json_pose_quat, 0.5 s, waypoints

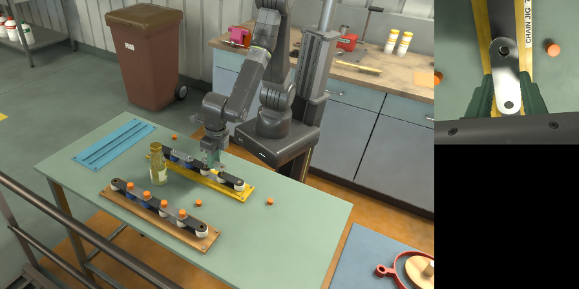R 448 73 949, 0 0 -100, -95 -31 0, 30. Base. Camera 1015 736 1689, -52 -60 -61, -77 64 3
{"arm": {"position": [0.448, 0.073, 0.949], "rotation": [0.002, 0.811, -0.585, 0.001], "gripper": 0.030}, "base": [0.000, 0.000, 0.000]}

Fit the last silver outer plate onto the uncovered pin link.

{"arm": {"position": [0.447, 0.075, 0.938], "gripper": 0.000}}
